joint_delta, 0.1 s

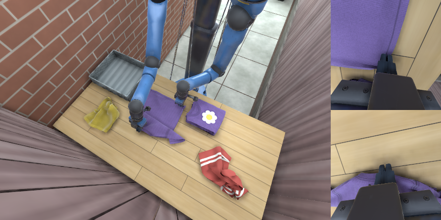R joints -17 34 68 -2 -87 17, 665 -41 50, 26 4 -97, 1 -100 -4, 3. L joints -22 -5 119 0 -113 -68, 366 100 19, 0 0 -100, -100 -1 0, 2. Torso joints 652. Base. Camera 816 274 977, -34 -23 -91, -51 86 -3

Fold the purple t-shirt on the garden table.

R509501490499563492499 L500500500500500500502
